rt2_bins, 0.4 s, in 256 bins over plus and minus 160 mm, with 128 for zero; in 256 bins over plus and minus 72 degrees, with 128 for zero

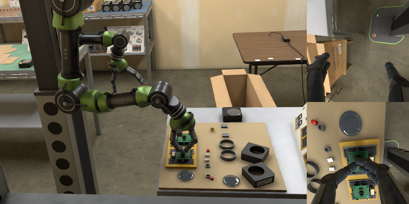R 424 -265 992, 0 0 -100, -100 0 0, 0, tips 0 -10 144, 12 2 144, -12 10 146. L 136 220 1031, 34 0 -94, -94 0 -34, 126, tips 0 75 145, 12 -74 147, -12 -74 147. Base. Camera 489 -1397 1762, -13 88 -45, 99 11 -6

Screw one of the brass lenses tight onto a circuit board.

0 128 129 127 128 128 188 248 128 125 128 128 129 127 128 135 129 128 128 128 128 128 128 0 128 128 128 128 128 128 128 128 128 128 128 128
